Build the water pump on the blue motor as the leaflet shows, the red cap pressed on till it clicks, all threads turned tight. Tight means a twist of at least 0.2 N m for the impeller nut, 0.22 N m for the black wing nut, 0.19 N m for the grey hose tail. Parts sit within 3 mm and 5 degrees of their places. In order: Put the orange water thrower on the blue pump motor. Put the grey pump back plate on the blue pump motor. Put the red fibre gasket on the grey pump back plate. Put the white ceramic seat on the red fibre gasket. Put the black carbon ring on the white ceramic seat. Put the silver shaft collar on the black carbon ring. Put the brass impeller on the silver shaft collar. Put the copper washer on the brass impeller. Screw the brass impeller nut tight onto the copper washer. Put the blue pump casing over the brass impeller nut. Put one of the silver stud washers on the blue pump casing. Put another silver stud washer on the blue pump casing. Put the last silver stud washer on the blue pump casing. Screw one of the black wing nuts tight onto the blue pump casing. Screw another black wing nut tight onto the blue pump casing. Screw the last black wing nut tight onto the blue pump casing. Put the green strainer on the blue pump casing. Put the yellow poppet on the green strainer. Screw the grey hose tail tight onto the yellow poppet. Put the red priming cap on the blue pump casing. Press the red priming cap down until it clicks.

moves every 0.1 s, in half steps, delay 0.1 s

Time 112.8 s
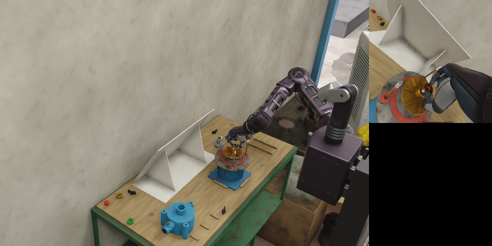C534 R567765607498600504421496561011t514522591i515554592m505537554r492535549l482535544e632694634

R498506498
R498508498
R500510498
R501514496
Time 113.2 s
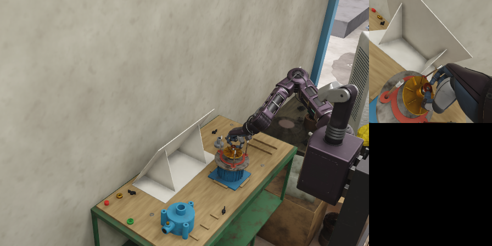C534 R567767607498600504421496561010t514522591i515553592m505537554r492535549l482535544e632695634

R501512496t500501500i500498500
R500510498t500499500i500501500
Rt500496500i500503500
Rt499494501i499506500
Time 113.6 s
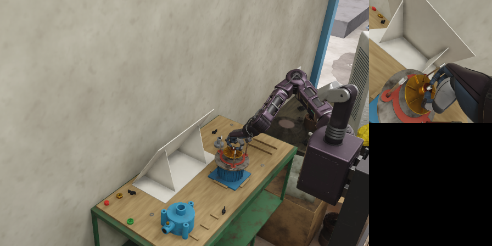C534 R568769607498600504421496561010t514522591i515553592m505537554r492535549l482535544e631697634

Rt499495500i499508500m500499504r500500502l500500501
Ri499506499m500500505l501498503
Rm500500505r500499505l500498504
Rm500500504
